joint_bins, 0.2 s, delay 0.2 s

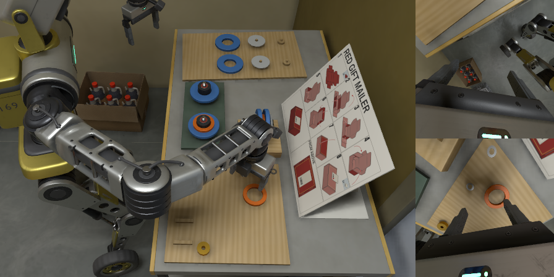R joints 104 58 -115 87 -82 78 -11, 480 -355 74, 0 0 -100, 61 -79 -1, 81. L joints 114 72 -107 132 -81 89 1, 321 263 141, 0 0 -100, -84 -54 0, 110. Torso joints 415. Base. Camera 234 -788 909, 17 57 -80, 96 -29 0

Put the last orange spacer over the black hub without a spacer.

123 126 128 123 128 124 125 187 128 128 128 128 128 128 128 255 128 128 128 128
